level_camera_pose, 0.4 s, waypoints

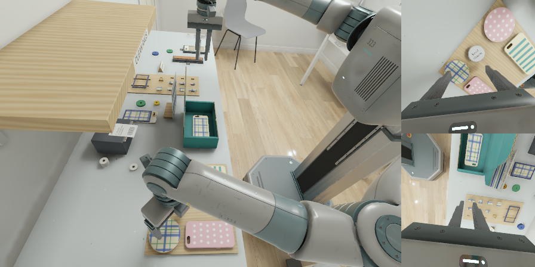R 36 388 778, 0 100 1, -100 0 -4, 26. L -32 560 170, 0 100 1, 62 -1 79, 105. Base. Camera 1410, 6 75 66, 100 -8 0
R509597445500600501400500496026 L492640293500600501562499579105 B500500500

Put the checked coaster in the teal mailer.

L488642283499600500555500584105
